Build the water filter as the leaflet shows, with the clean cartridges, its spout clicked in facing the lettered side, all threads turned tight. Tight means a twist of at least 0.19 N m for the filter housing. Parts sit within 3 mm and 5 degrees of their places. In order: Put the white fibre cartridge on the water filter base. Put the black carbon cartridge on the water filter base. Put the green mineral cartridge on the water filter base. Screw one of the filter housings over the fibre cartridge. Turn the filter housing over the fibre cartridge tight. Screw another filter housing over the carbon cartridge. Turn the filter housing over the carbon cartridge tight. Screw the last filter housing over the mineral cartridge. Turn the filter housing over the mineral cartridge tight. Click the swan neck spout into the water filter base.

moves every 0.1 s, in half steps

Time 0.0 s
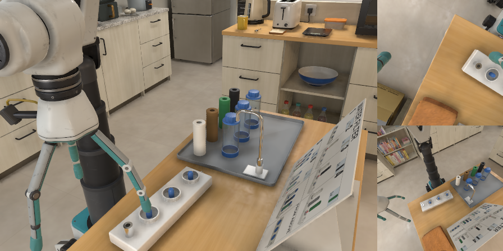C529 R456589345500600500555500583175t500404700i583548700m417548700e368518353

R499496503
R499490503t500506500i495497500m505497500
R499482503t500512500i490494500m510494500
R499480503t500512500i490494500m510494500
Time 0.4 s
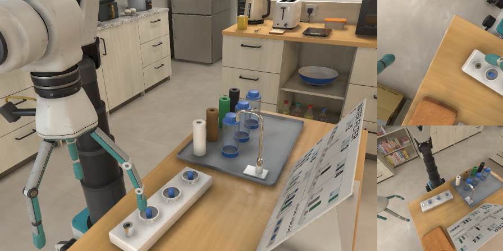C529 R456587345500600500555500584160t500414700i575543700m425543700e368518353

Rt500511500i491495500m509495500
Rt500511500i490495500m510495500
R500496504t500511500i491495500m509495500
Rt500511500i491495500m509495500
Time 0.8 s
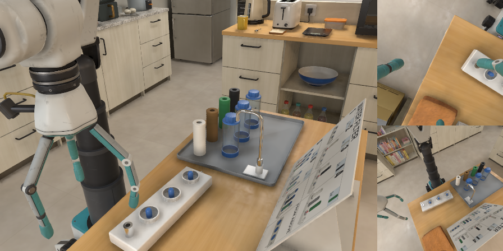C529 R456586345500600500555500584135t500426700i564537700m436537700e368518353

Rt500511500i491494500m509494500
Rt500511500i491494500m509494500
Rt500511500i490494500m510494500
R499494505t500511500i490495500m510495500
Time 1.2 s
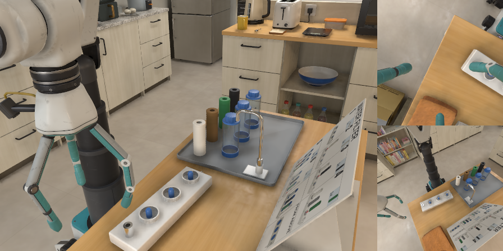C529 R456586345500600500555500584104t500443700i551529700m449529700e368518353

Rt500511500i490495500m510495500
Rt500512500i490494500m510494500
Rt500512500i490494500m510494500
Rt500512500i490494500m510494500
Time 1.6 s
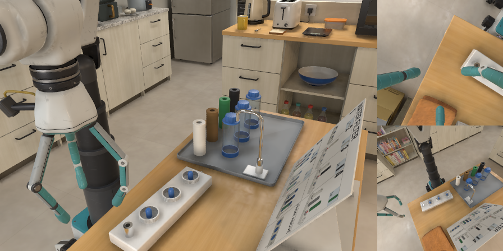C529 R456586345500600500555500584074t500458700i539522700m461522700e368517353

Rt500505500i491495500m509495500
Rt500504500i495497500m505497500
hold
Rt500510498i491495498m509495498 B500501500
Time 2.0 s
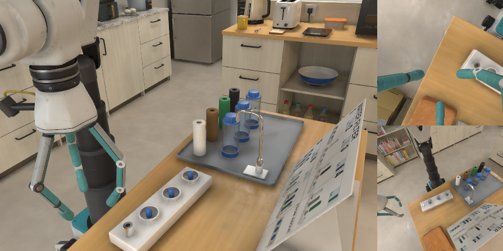C529 R456586345500600500555500584060t500464700i532518700m468518700e368517353

Rt500501500i498499500m502499500 B499507500
B498518500
B496532500
B495544500
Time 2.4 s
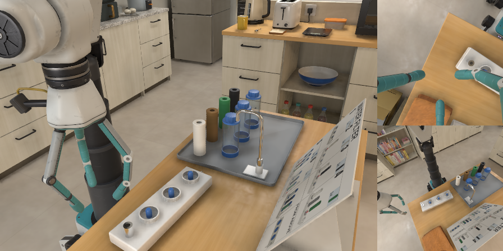C529 R460586353500600501555499583056t500465700i530517700m470517700e372518359

B494553500
B493559499
B492562499
B492561500
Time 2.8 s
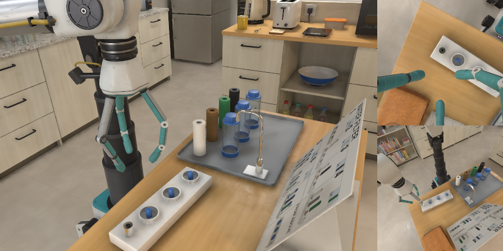C529 R473585378500600500555500583057t500465700i530517700m470517700e383518382

B493557500
B494552500
B495543500
B496533500
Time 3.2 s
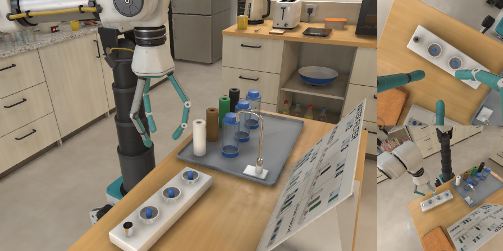C529 R482585398500600500555500583057t500465700i530517700m470517700e392517403

B497520500
B499508500
hold
hold
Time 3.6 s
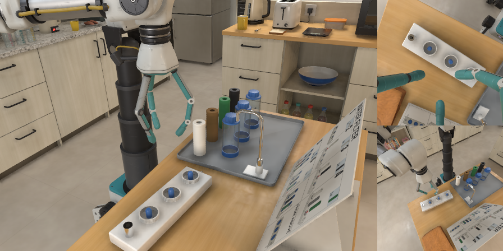C529 R483586400500600500555500583057t500465700i530517700m470517700e394517408

hold
hold
hold
hold
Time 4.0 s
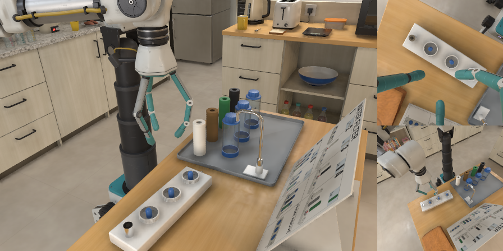C529 R483586400500600500555500583057t500465700i530517700m470517700e395517408

hold
hold
hold
R500498507
R508504528500494500500
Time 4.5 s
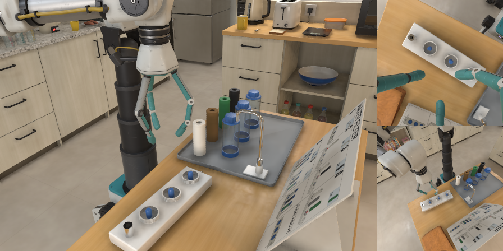C529 R483586400500600500555500583057t500465700i530517700m470517700e395517408

R516512558500488500500
R528522596500482500500
R536528625500476500500
R543532645500474500500
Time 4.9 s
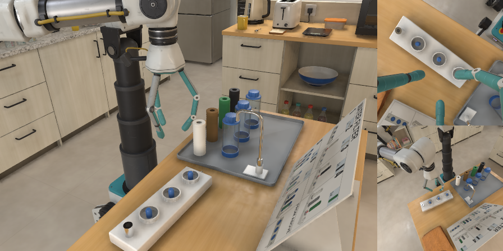C529 R487589414500600500547500588057t500465700i530517700m470517700e399521408

R546534650500472500500
R546536652500472500500
R546540652500472500500
R546542652500472500500
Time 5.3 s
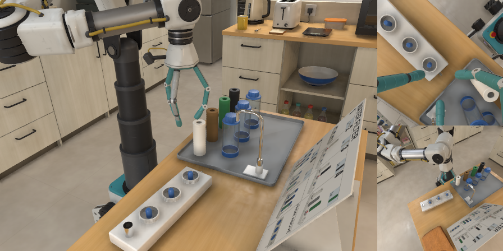C529 R496596440500600500531500595057t500465700i530517700m470517700e413531410

R545544651500472500500
R542548643502472499500
R537550630502474499500e581550537
R527552598502478499500
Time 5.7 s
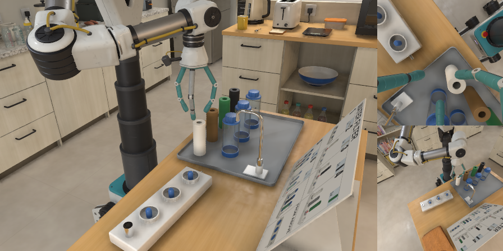C529 R503605465500600500514500599057t500465700i530517700m470517700e431542416

R519546566500482500500
R508532533500488500500
R502514515
hold
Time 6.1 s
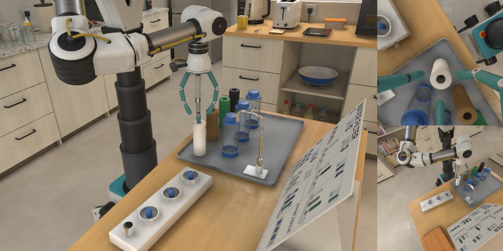C529 R506612473499600500506500600057t500465700i530517700m470517700e436546419

hold
R499524503
R499548505
R498564504
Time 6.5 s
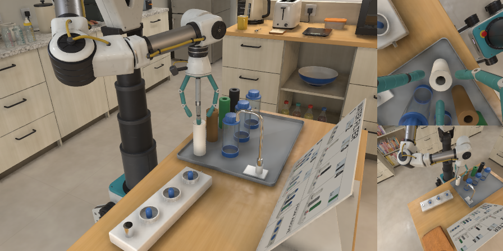C529 R506614473500600500506500600057t500465700i530517700m470517700e435548420

R498562504
R499542503
hold
hold
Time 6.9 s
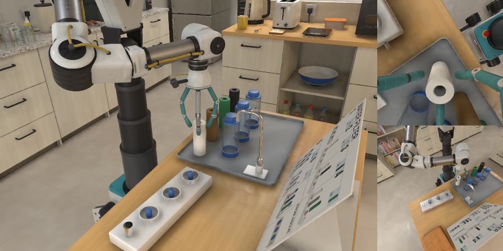C529 R505624474500600500506500600057t500465700i530517700m470517700e434551422

hold
hold
Rt500506500i495497500m505497500
Rt500512500i490494500m510494500
Rt500513500i489494500m511494500
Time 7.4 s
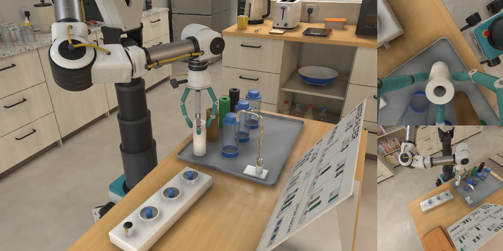C529 R505624474500600500506500600041t500474700i523513700m477514700e434551422

Rt500513500i489494500m511494500
Rt500503499i497498499m504498499
Rt500506497i491494496m509494496
Rt500510496i486491494m514490494
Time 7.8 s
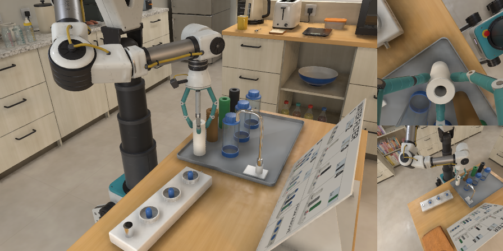C529 R505624474500600500506500600038t500475700i522513700m478513700e434551422

Ri486492495m513491495
Ri487493496
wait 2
R500476500
R498452492
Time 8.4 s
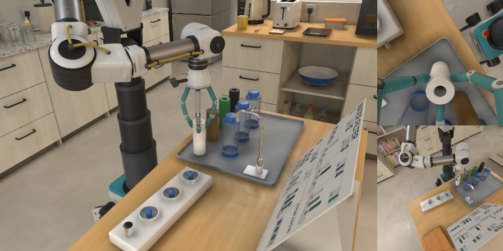C529 R505623474500600500506500600037t500475699i522512699m478513700e434550422

R494434464
R487430433
R482434401
R478440382
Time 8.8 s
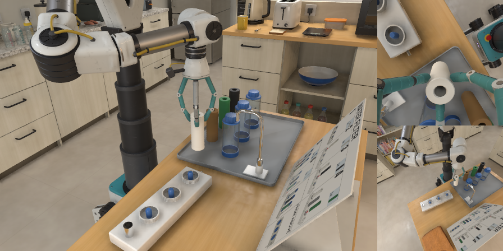C529 R503611461500600500506500600037t500475699i522512699m478513700e429543416

R474448373
R475456370
R476468376
R480484390
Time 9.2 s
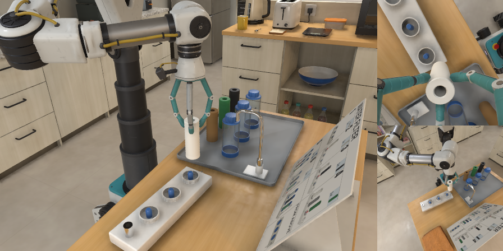C529 R499604438500600501506499600037t500475699i522512699m478513700e416534410

R484502421
R490518450
R495518477
hold
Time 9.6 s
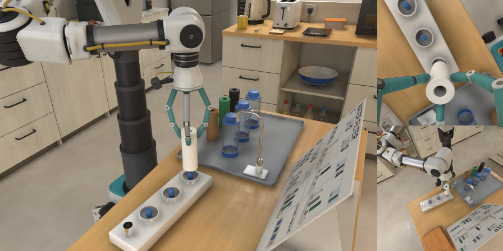C529 R498607428500600501506499600037t500475699i522512699m478513700e411531410

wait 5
R500498504
hold
hold
hold
R499510503
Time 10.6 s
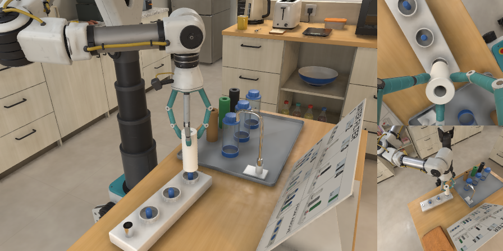C529 R498607428500600500506500600037t500475699i522512699m478513700e411531410

R499524503
R498534504
R498536504
R498534504e495506503
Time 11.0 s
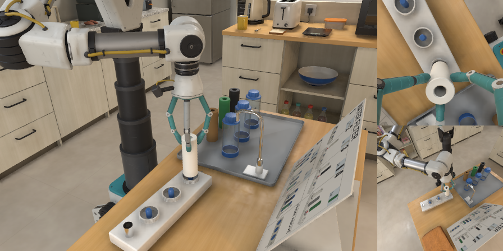C529 R498611428500600500506500600037t500475699i522512699m478513700e411533410

R499532503e497504502
R499520503
hold
R499500503
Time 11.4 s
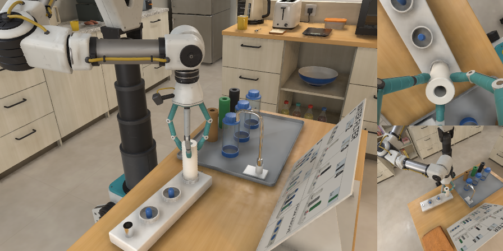C529 R498616428500600500506500600037t500475699i522512699m478513699e411534411

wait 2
Rt500505498i493497498m506496498
Rt500499500i499500500m500500501
Ri501500500m499500500
Rt500498500i501501500m499501500
Rt500498500i502501500m498501499
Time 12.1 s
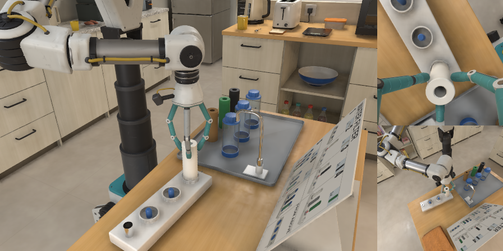C529 R498617428500600500506500600041t500473699i523514700m476514700e411534411

Rt500497500i502501500m498501500
Rt500492500i507504500m493504500
hold
hold
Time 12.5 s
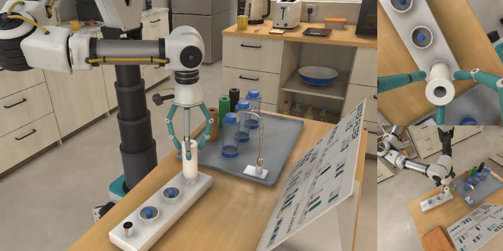C529 R498617428500600500506500600055t500466699i529517700m471517699e411534411

R499498503
R499484503
R499460503
R502436508
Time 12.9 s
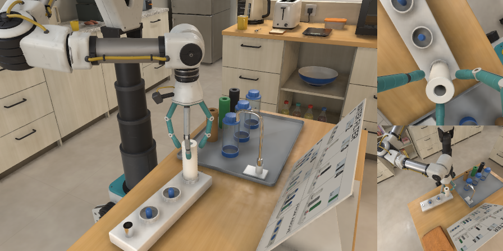C529 R498614428500600500506500600058t500465699i531518700m469518699e411533410

R507428519
R516432542
R528442569
R539456598
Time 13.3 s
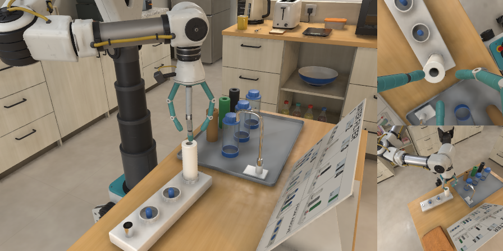C529 R500603434500600500506500600058t500465699i531518700m469518699e415531410

R549470623
R555484637
R557492643
R558498645
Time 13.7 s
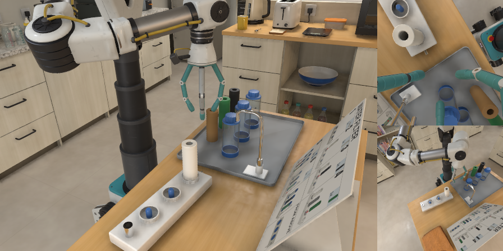C529 R509599457500600500506500600058t500465699i531518700m469518699e433537414

R555500644
R557504643e616514551
R557506643e615502554
R557510643e612504565
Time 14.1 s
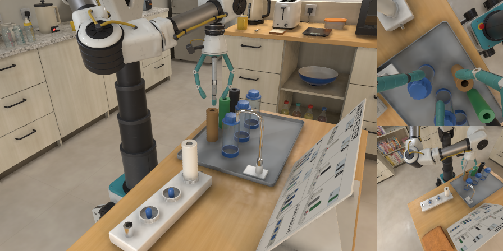C529 R519600482499600500506500600058t500465699i531518700m469518699e454541424

R557512643
R555512644
R556514642
R556516642
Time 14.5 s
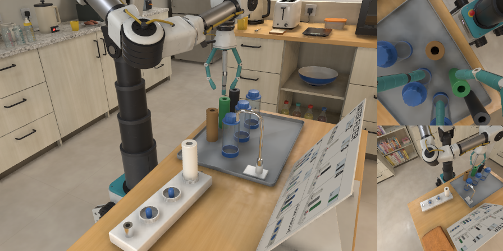C529 R529603507499600500506500600058t500465699i531518700m469518699e474544440

R556520642
R554524638
R548528630
R542532608
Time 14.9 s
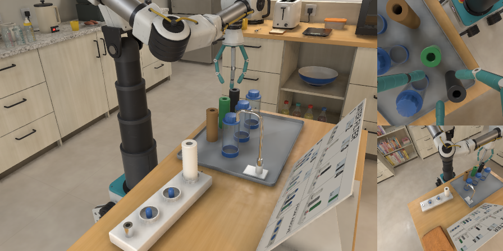C529 R539607531499600500506500600058t500465699i531518700m469518699e487547460

R529534578
R516528546
R506516522
hold
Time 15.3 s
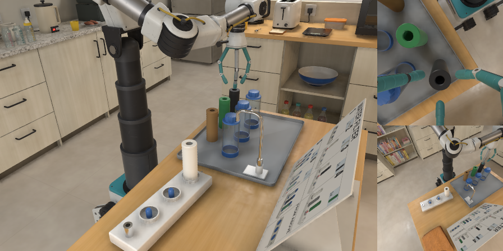C529 R543612541499600500506500600058t500465699i531518700m469518699e491548470

hold
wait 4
R498500501
hold
hold
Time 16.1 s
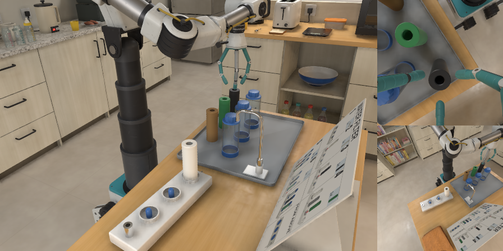C529 R543613541500600500506500600058t500465699i531518700m469518699e491548470

hold
R501522502
R501544502
R501560502
R501556502
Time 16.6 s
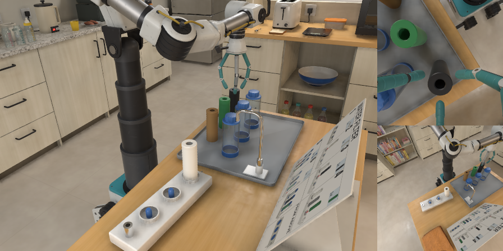C529 R543619541499600500506500600058t500465699i531518700m469518699e489550470

R501538502
R499518503
hold
hold
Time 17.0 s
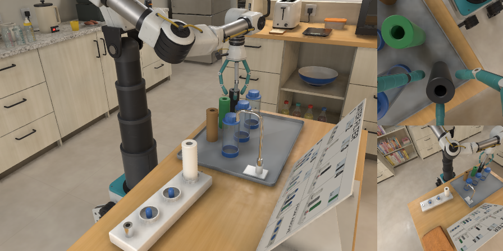C529 R544624541500600500506500600058t500465699i531518700m469518699e488552471

hold
Rt500505500i495497500m505497500
Rt500511500i490494500m510494500
Rt500512500i489494500m510494500
Rt500512500i489494500m510494500
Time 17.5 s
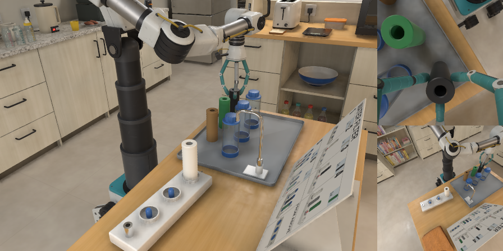C529 R544624541500600500506500600039t500475700i522513700m477513700e488552471

Rt500501499i498499499m502499499
Rt500504498i493495497m507496497
Rt500508497i488492495m513493495
Rt500510497i487492496
hold
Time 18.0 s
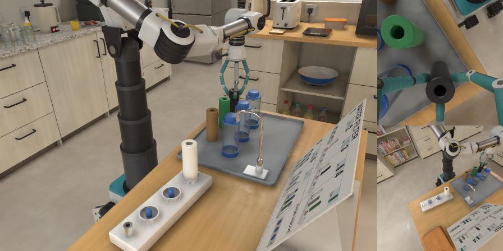C529 R544624541500600500506500600037t500475699i522512699m478513699e488552471

Rt500509498
Ri487493496
Rm511492497
hold
hold
